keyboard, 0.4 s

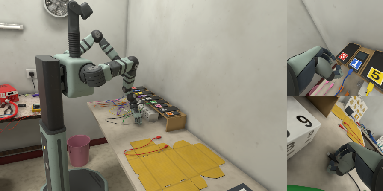R 15 649 1211, 11 99 3, 38 -1 -92, 11, tips 14 23 91, 14 57 92, 6 36 62, -8 34 55. L -90 445 1603, 49 87 6, 12 0 -99, 11, tips 14 -23 90, 15 -56 92, 5 -36 62, -8 -34 55. Base. Camera 647, 3 33 94, 100 -8 0

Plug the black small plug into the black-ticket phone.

R> f1 w1 x6 thumb 1 4 0 index 1 -4 0 L> x1
